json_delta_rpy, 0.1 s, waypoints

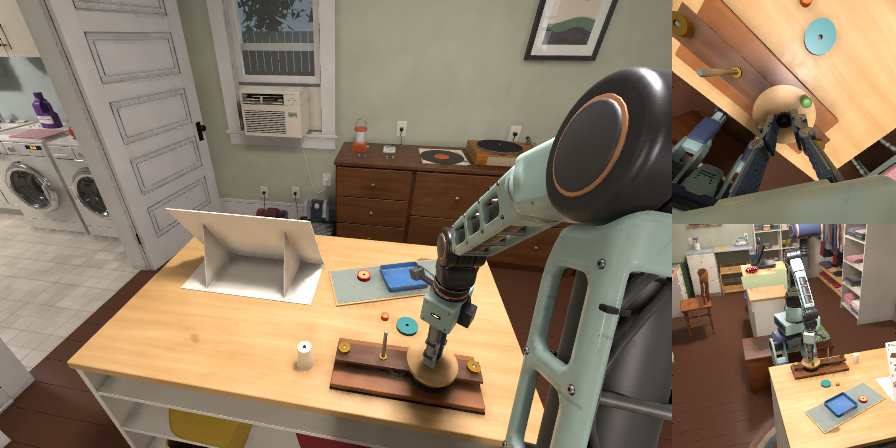R 431 -100 95, 0 0 -100, 72 -69 0, 23. Base. Camera 10 131 683, 85 -4 -52, -4 -100 0

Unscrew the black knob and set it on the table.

{"arm": {"position": {"x": -1.1, "y": 0.2, "z": -0.4}, "rotation": {"roll": 0.5, "pitch": -0.3, "yaw": 40.7}, "grip": 0.09}, "base": {"forward": -0.1, "left": -0.2, "turn_left": 0.0}}
